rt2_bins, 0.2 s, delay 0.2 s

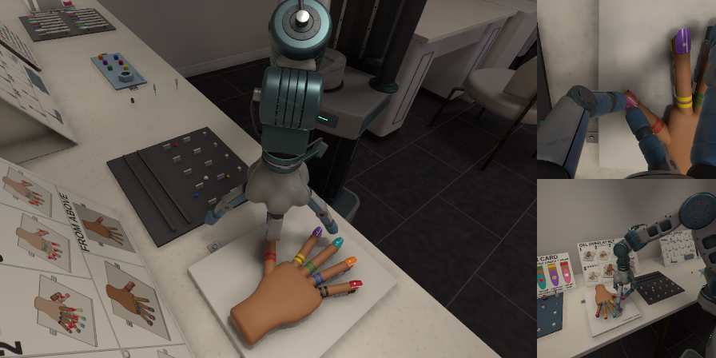R 567 211 57, 0 0 -100, 81 58 0, 6, tips 0 -13 158, 111 0 148, 0 12 158, -111 0 148. Base. Camera 860 379 510, -60 -38 -70, -61 79 9

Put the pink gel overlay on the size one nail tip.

0 128 128 128 128 128 128 235 128 128 128 128 128 128 128 129 128 128 128 128 128 128 128
